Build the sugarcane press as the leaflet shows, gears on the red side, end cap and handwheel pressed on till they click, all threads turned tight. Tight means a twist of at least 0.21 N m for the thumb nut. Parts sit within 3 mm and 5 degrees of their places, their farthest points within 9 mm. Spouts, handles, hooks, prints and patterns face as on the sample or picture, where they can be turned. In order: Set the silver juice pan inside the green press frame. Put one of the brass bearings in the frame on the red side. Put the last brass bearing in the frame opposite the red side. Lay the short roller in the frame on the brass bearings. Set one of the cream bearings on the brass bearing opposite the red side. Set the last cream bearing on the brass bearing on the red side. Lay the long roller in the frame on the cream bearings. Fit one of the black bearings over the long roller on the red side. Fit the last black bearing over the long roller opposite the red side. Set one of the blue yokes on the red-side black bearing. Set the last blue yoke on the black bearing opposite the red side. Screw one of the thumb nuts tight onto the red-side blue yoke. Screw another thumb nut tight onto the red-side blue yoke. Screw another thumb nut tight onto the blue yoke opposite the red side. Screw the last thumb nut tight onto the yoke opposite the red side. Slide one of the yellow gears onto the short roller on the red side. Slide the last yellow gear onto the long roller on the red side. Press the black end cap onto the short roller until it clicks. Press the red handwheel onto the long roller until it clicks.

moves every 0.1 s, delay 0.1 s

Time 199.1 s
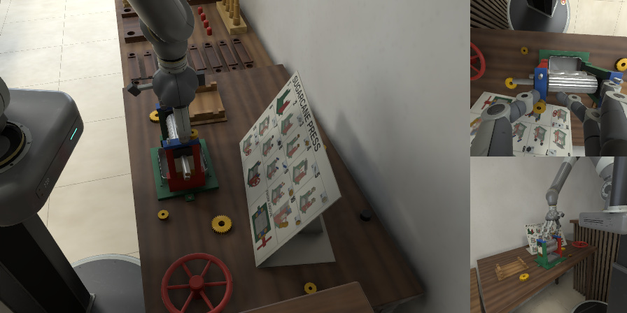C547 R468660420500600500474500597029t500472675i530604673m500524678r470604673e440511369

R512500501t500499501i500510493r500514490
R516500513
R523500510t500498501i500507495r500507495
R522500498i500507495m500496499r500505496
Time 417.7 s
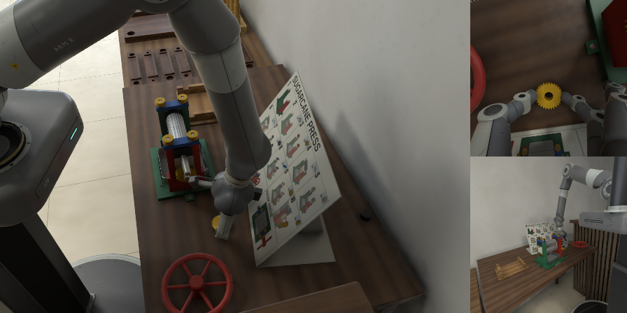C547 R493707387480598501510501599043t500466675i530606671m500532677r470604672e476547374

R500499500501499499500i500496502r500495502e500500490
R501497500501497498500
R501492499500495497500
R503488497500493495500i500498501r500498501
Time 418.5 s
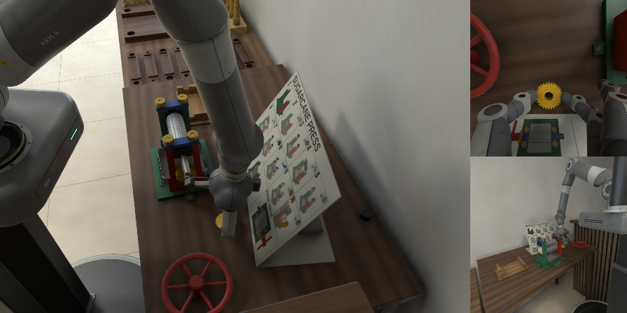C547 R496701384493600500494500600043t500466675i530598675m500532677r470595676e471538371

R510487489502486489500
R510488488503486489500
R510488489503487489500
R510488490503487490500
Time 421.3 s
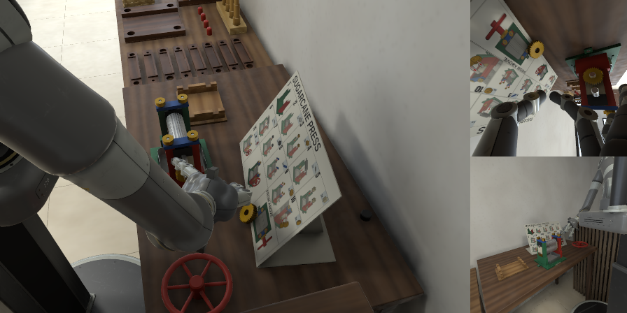C547 R496670384523562575405500530004t500484676i530624657m500511678r470623658e447536312

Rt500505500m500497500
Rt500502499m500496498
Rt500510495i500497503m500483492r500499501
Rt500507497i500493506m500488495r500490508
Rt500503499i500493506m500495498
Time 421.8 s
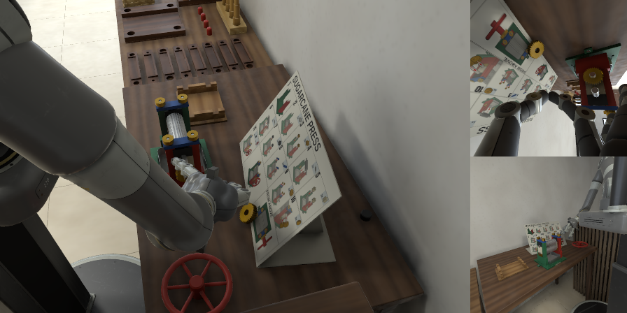C547 R496670384523562575405500530000t500488676i530624657m500507678r470623658e447536312

R501498499500501500500t500499500m500498499r500493506
R503496497499503500500t500487501i500501499m500512501r500502499
R506495494498507501500t500478501i500505496m500529501r500508493
R512497490496512502500t500471500i500507495m500534500r500507494
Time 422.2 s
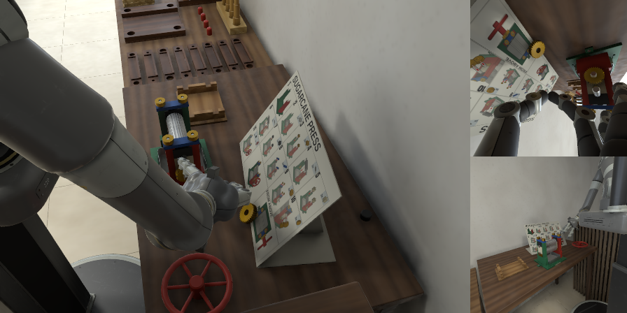C547 R496669384524562574405500531000t500487676i530618662m500508678r470615665e446535312

R516500487495514502500t500475499
R517502486496515502500t500485499r500503497
R515506489496515502500r500505496
R514509492496515502500t500497500i500502498
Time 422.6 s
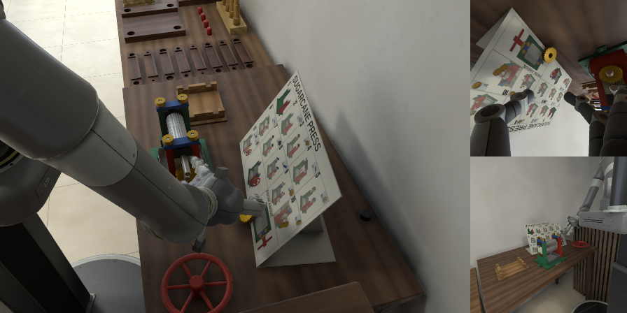C547 R502669379535567565412500547057t500460676i530624658m500540678r470619662e443532312

R512511497496514503500r500505496
R508511502496513503500r500505496e516497520
R505512506496512503500e523493534
R503513509496513503500e526492544
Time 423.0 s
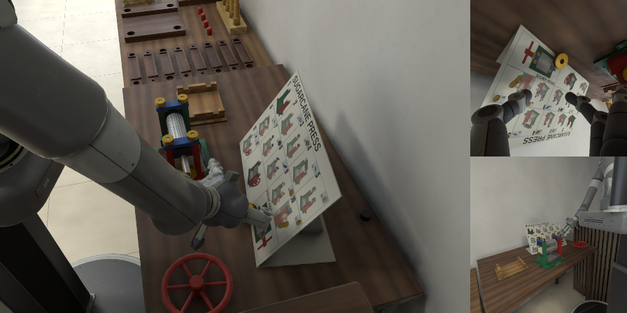C547 R508674376546573552426499567064t500456676i530623659m500543678r470622659e446533315

R501513510497514503500r500502498e526494547
R498513511497515503500e524497546
R497514513496515504500e522499548
R496514514496516504500r500503497e519500549
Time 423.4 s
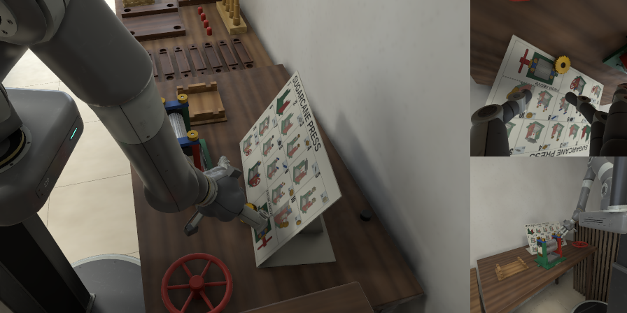C547 R508680381551577539441499581064t500455676i530623659m500543678r470622659e457531333

R495514514497516504500e517502546
R494514513497515505500e515504542
R493515513497515505500e513506540
R493516513498516505500e512509539
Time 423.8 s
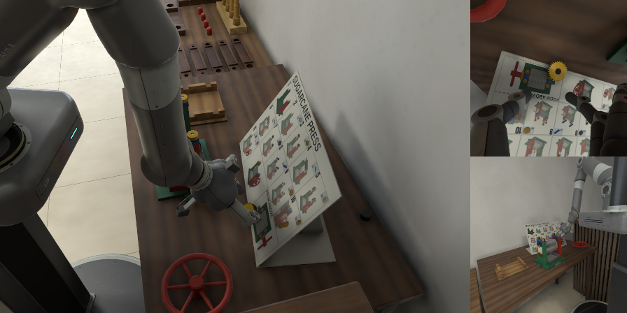C547 R507686385553581525459499591064t500455676i530623659m500543678r470622659e465533351

R493517513498515505500
R494516511499513504500
R496515508499511503500
R498511504499508503500
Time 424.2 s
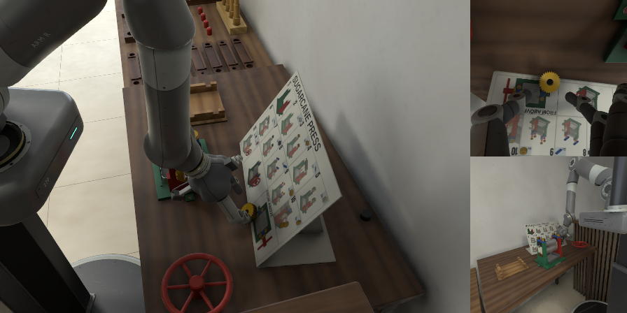C547 R504693391550586511480499598064t500455676i530623659m500543678r470622659e470537366

R500507502499504502500
R501503501500502501500
R501502500
hold
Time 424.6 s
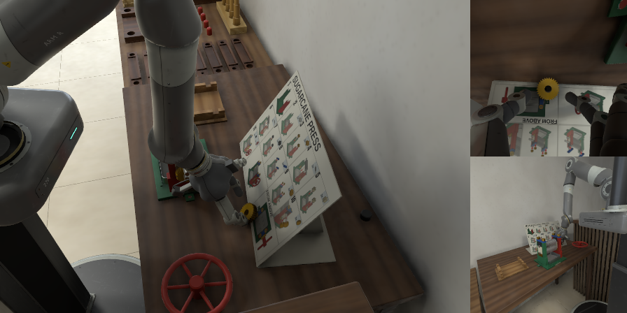C547 R503697392548587505490500600064t500455676i530623659m500543678r470622659e472540371

hold
R503505501
R505510501
R507512500
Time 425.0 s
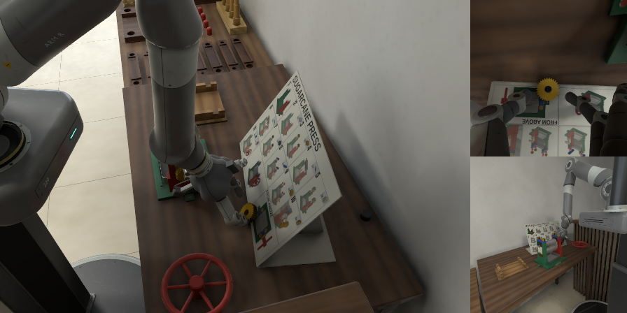C547 R504698392548587505491499600064t500455676i530623659m500543678r470622659e472541371

R507512500501500500500
R505509501
R503506500
R502503500
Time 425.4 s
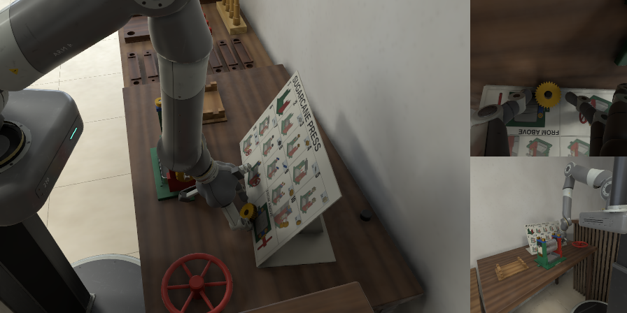C547 R506703393548587506491499600064t500455676i530623659m500543678r470622659e476546371

R501502500
hold
hold
R500500500
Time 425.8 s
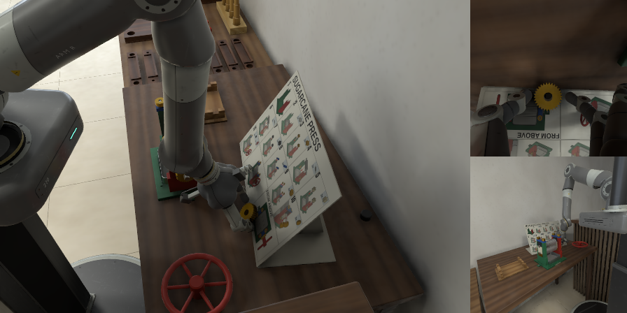C547 R507705393548587506491498600064t500455676i530623659m500543678r470622659e476547371

hold
Rt500504500i500502498m500496500r500503498
Rt500505500m500495500
Rt500505500
Rt500505500m500495500
Rt500505500m500495500
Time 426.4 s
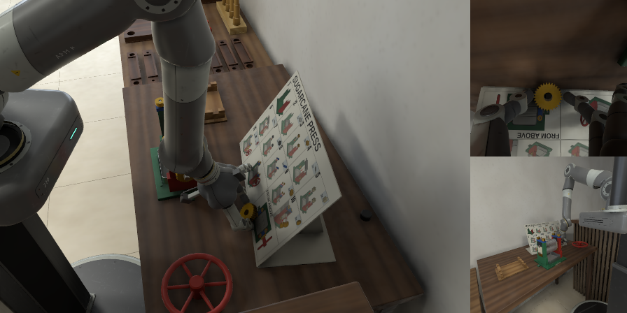C547 R507705393548587506491498600056t500459676i530622659m500539678r470624657e476547371

Rt500505500m500495500
Rt500505500m500495500
Rt500505500m500495500
Rt500504499i500502498m500494499r500499501
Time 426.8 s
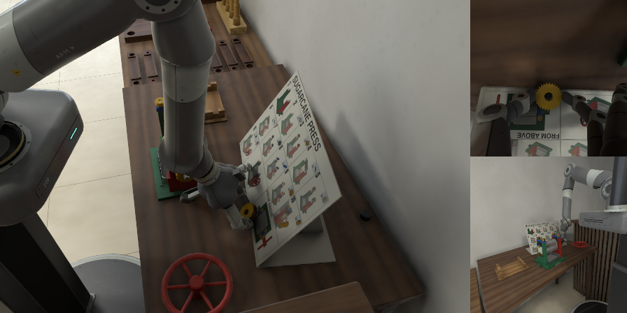C547 R507705393548587506491498600047t500464676i530622659m500534678r470625657e476547371

Rt500511497i500499501m500482495r500494505
Rt500519494i500495504m500470490r500493506
Rt500521493i500492506m500468488r500492506
R500499500t500522493i500491507m500467488r500492506
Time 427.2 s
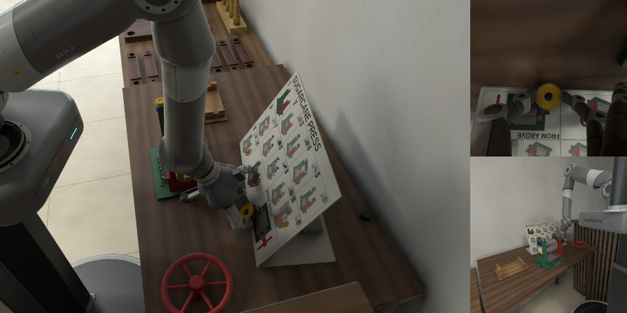C547 R507705393548587506491498600043t500466676i530619662m500532678r470619661e476547371

R499497500i500492506r500492506
R499495500500498499500i500492505r500492505e498497495
R498490499500495497500r500492505e496493490
R498483498500493496500i500495503r500492505e493488486
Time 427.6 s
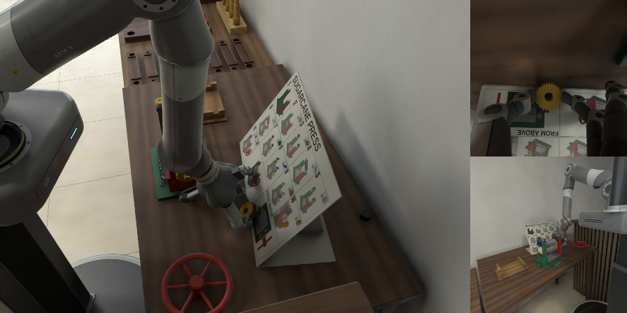C547 R507703393549587507488499599043t500466675i530608670m500532678r470609668e476546370

R498475496501489495500i500493504r500492505e489481478
R501468493502484494500i500493504r500492505
R505467491503482493500r500492504
R508468490503482492500
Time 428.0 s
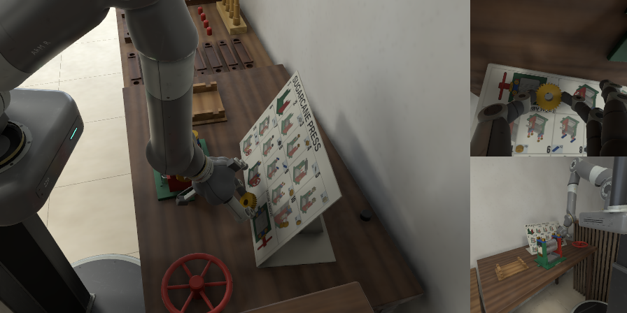C547 R507691391554583518469499595043t500466675i530601674m500532678r470600674e471538361

R510470490504481493500i500497501
R510471491504481493500r500497501
R507471492504482493500
R503472495505483494500i500497501e474492457
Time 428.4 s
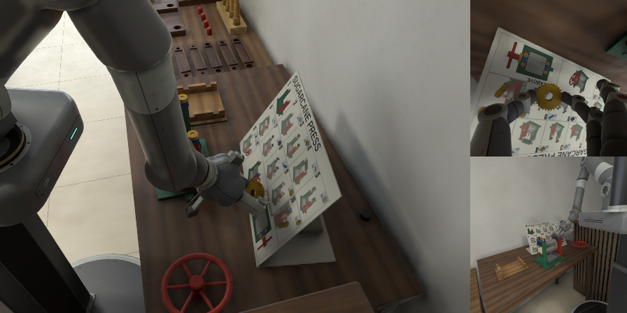C547 R511678387555575537444500583043t500466675i530597675m500532678r470595676e461530344

R499473497506483495500
R495475498506484495500
R492476499506484495500e479496474
R490477501506483495500e484494488
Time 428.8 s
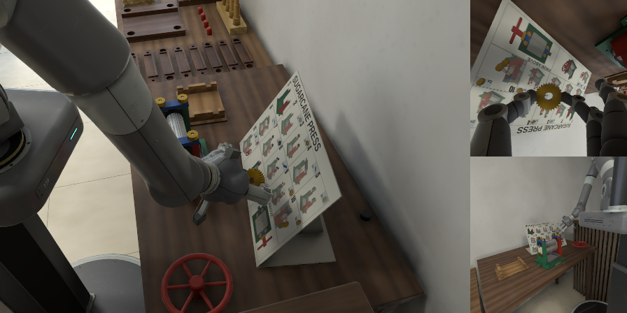C547 R509666387549568555426499567043t500466675i530595676m500532678r470594676e449527328

R487478502506482495500e488495493
R482481502507482496500e491498492
R478485502508482497500
R475492502508481497500
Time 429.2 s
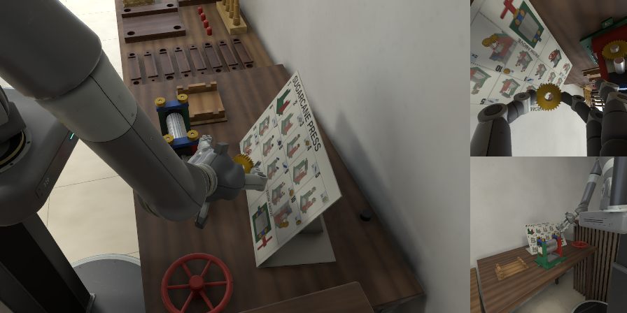C547 R502657388536559572411500545043t500466675i530595676m500532678r470594676e443524324

R473501502508481497500
R474510501508481498500
R475517499508481499500
R476522499509481500500
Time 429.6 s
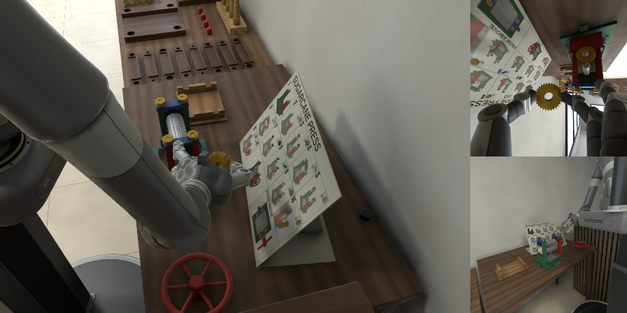C547 R492657389519550584402501522043t500466675i530595676m500532678r470594676e446530318

R478525500509481500500
R479527501508481500500
R480527503507483500500
R482524504506486501500
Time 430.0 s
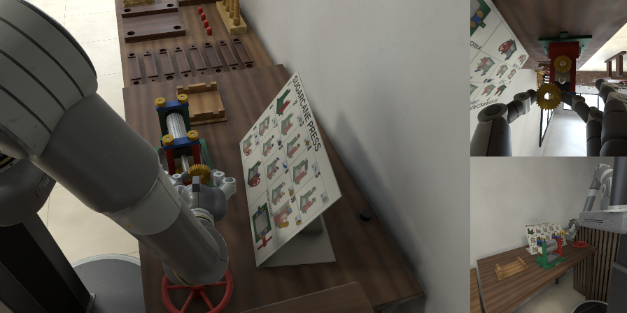C547 R480669389491537592401500490043t500466675i530595676m500532678r470594676e457547312

R486519505504489501500
R491512505502493501500
R495506506501496501500
R498502504501498500500
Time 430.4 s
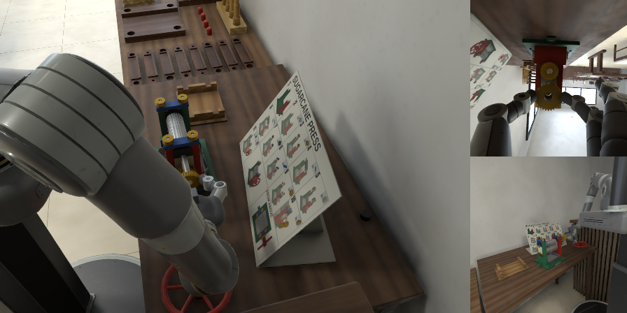C547 R474676391477531592403500476043t500466675i530595676m500532678r470594676e465559312

R500500502500499500500
hold
hold
hold
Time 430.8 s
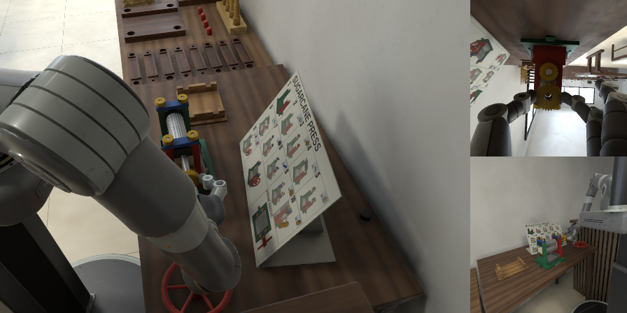C547 R474676392475531592403500474043t500466675i530595676m500532678r470594676e466560313

R500500504500497500500
R500501507500495500500
R500501507
R499500504
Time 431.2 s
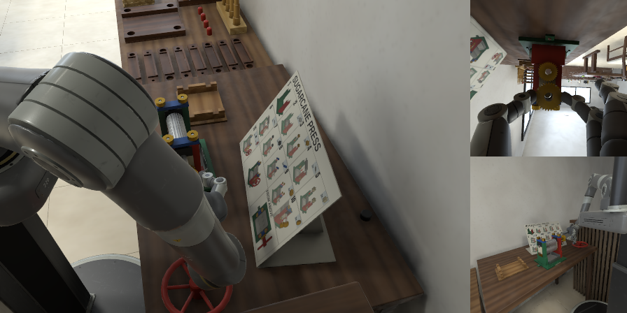C547 R474676394471531591405500470043t500466675i530595676m500532678r470594676e467561315

R498499503
R499500503
R500500504
R499500504
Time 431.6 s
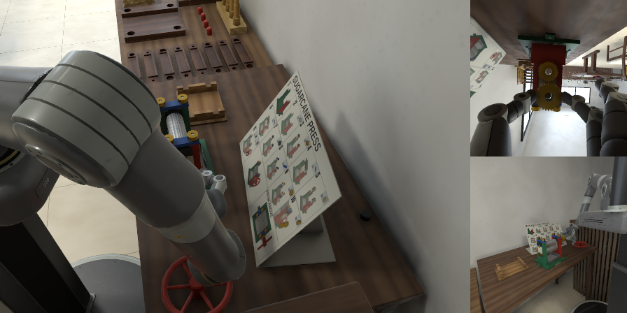C547 R473676395471531591405500470043t500466675i530595676m500532678r470594676e468561316

hold
R499500501
hold
hold
R498500506
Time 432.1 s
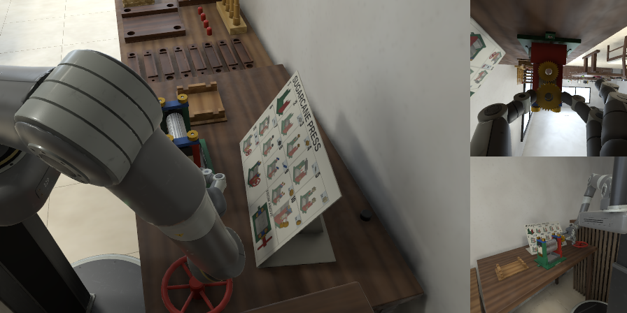C547 R473676396471531591405500470043t500466675i530595676m500532678r470594676e468561316

R496500513
R496500516
R496499515
R496499515
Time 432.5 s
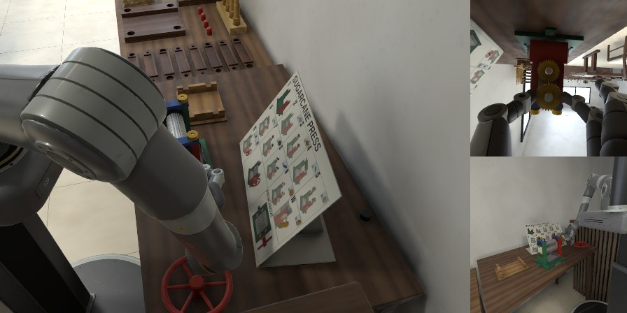C547 R472676401471531591405500470043t500466675i530595676m500532678r470594676e469561318

R496500515e502503502
R497500512
R498500507
R498499504
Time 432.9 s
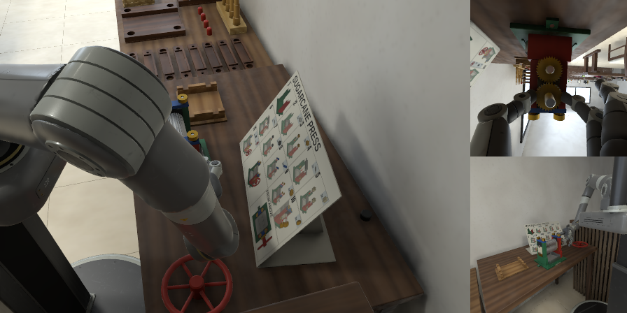C547 R470676407471531591405500470043t500466675i530595676m500532678r470594676e470561319

R499500503
hold
hold
hold
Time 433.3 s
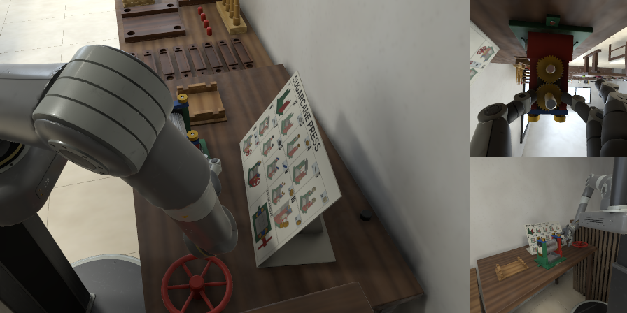C547 R470676408471531591405500470042t500466675i530595676m500532678r470594676e470561319

R499500501t500511497m500482495
Rt500499500m500499500
Rt500498500m500501500
R500499502t500497500m500502500
R500495501t500496500m500503500
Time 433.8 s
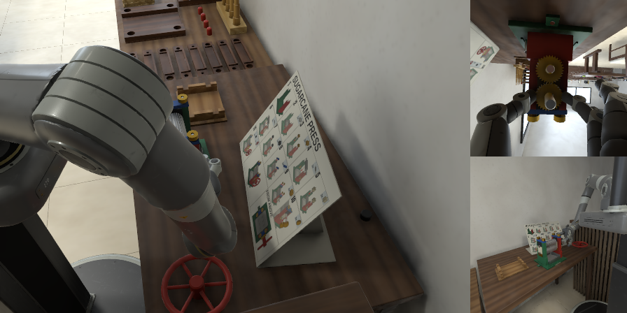C547 R470676408472531591405500470046t500465675i530595676m500535678r470594676e470561319

R500490498t500493500i500508496m500506499r500509496
R503488486t500492501i500519490m500505500r500519489
R507486475i500520488r500520489
R506475481t500497500i500517489r500519488
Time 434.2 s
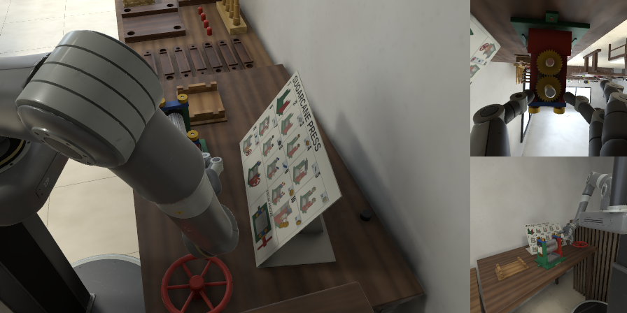C547 R471672404472531591405500470058t500459676i530607670m500540678r470606670e468558319

R502465494i500512491r500513490
R499474501i500509493r500508493
Ri500505495r500505495
hold
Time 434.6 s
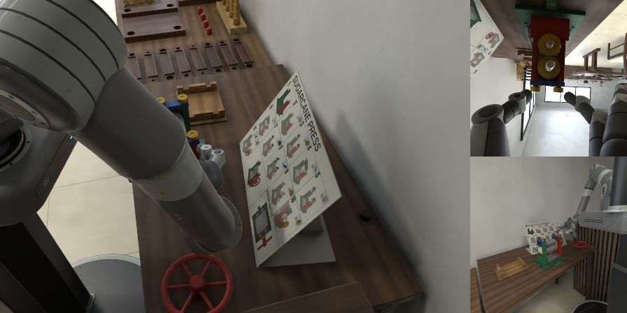C547 R471661401472532590405500470060t500457676i530622659m500540678r470622659e462547319

Ri500502498
R500497500i500503497r500501499
R503481494i500503497
R505464488i500505496
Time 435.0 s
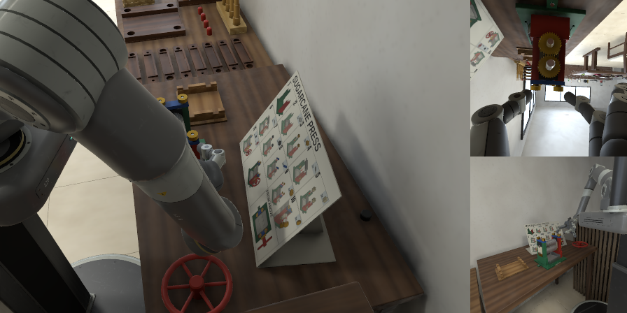C547 R472660401471531591405500470060t500457675i530620661m500540678r470624657e462547319

R505457485
R505456486i500505496
R507456485i500504496e473473502
R507456485i500502498
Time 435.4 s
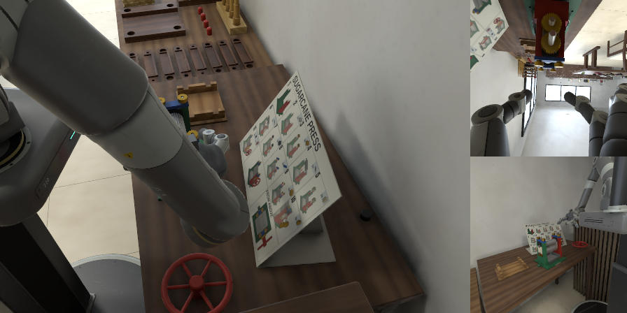C547 R474641394472532590405500470060t500457675i530623658m500540678r470624657e452533322

R506456485
R505459487
R503475492
R501492497502499500500
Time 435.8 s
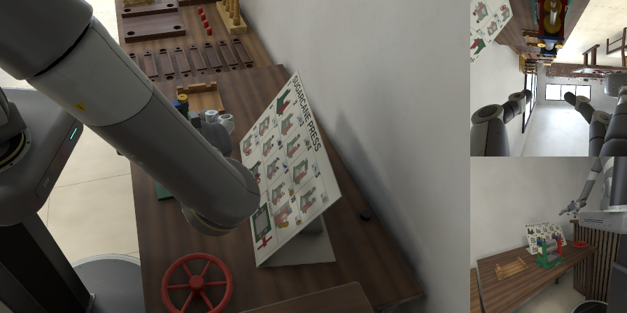C547 R477623388472532590404500470060t500457675i530625657m500540678r470624657e440521325

hold
R501500500
hold
R500500501500501500500
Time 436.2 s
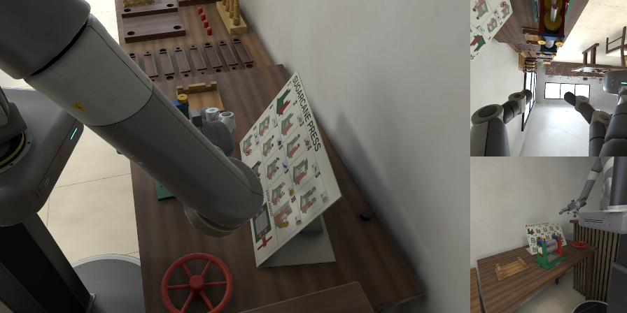C547 R477623388471531591405500470060t500457675i530625657m500540678r470624657e439521324

R502500501499502501500
R503499502499503502500
R505499503498505503500
R507499504497507503500e495497502
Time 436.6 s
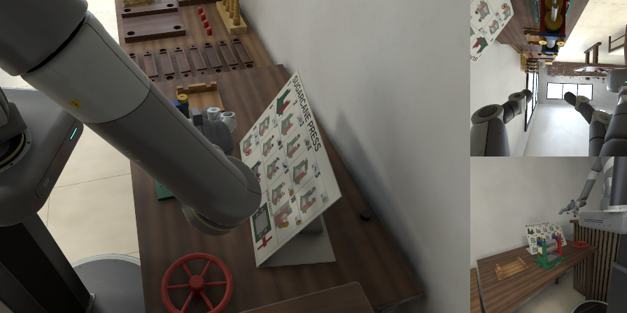C547 R478623389474531591404498473060t500457675i530625657m500540678r470624657e439521325

R509499505497508504500e493495501
R510499506496510506500e493494503
R512500506495512507500e492493505
R514500506495514507500e490492507
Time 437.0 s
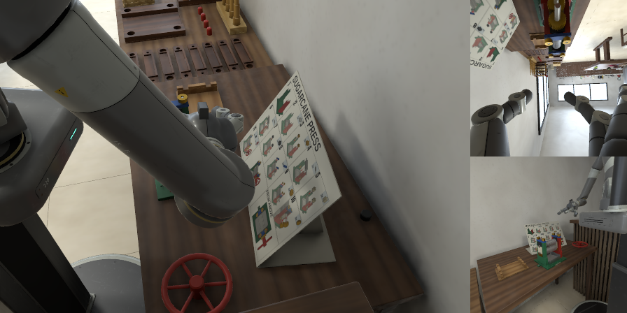C547 R482622391484535592401489487060t500457675i530625657m500540678r470624657e436519326

R515500505495515508500e489491508
R516500503495517509500e488490508
R516501502494518510500e487489509
R517502500494520511500e486489511
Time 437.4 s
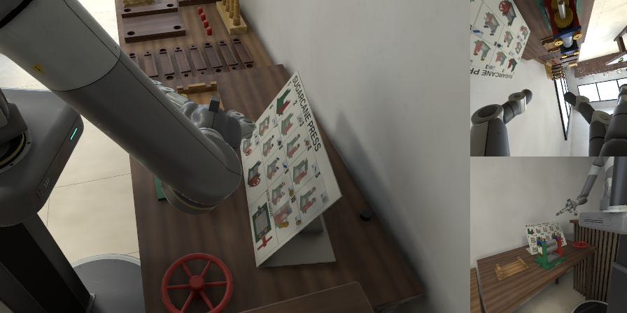C547 R490623393501541591404476512060t500457675i530625657m500540678r470624657e432515329

R517504498494522512500e486489512
R517505495495523512500e485489513
R516505493495524512500e484489514
R516506490495525512500e484488515
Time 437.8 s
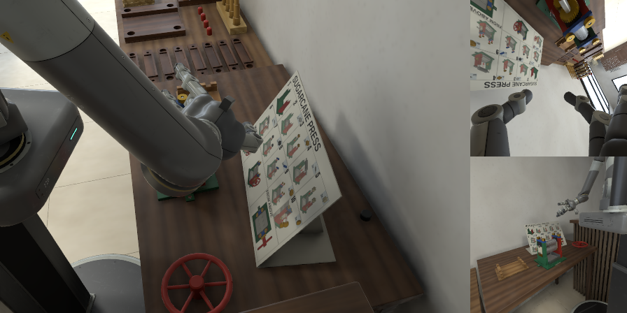C547 R498625391522550584419461545060t500457675i530625657m500540678r470624657e426510334

R517507486494526511500e485489517
R518508483494526509500e485490518
R519507480493526507500e486491518
R519505478493525505500
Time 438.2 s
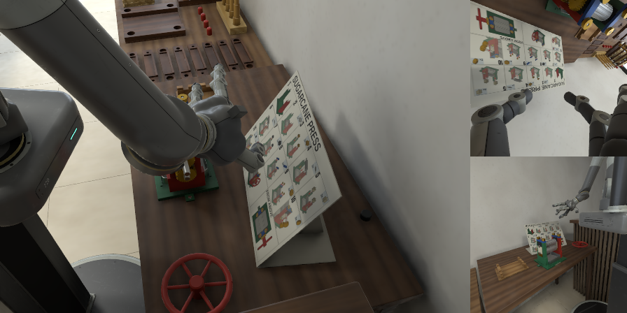C547 R506628384543562566450455574060t500457675i530625657m500540678r470624657e420506341

R518503476492524504500
R516502474491523503500
R513501472491523503500
R509500470491523503500
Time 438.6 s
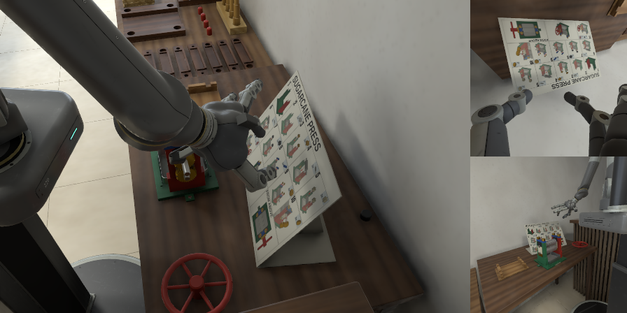C547 R514630372558571540483463591060t500457675i530625657m500540678r470624657e415503349

R505499468492524504500
R502497467493525504500
R502494465494526504500
R501491464496526504500
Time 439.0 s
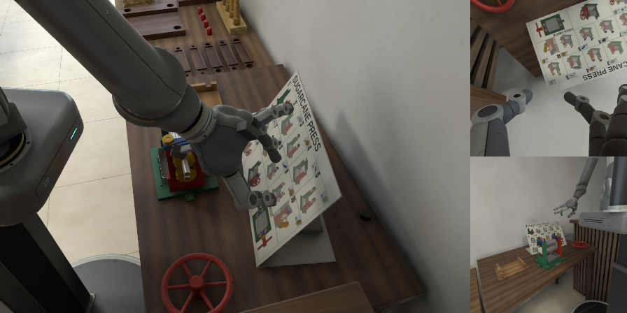C547 R516630357562578509521473594060t500457675i530625657m500540678r470624657e410500356

R501488464498527504500
R499486466500528504500
R496485470502528504500
R493485475503528504500
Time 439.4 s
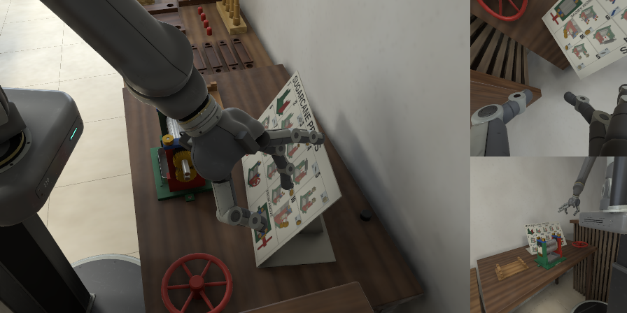C547 R515625342555582484559476577060t500457675i530625657m500540678r470624657e407500360

R489487481504527504500
R487489487505526504500
R485490492506524505500
R484491498507522505500
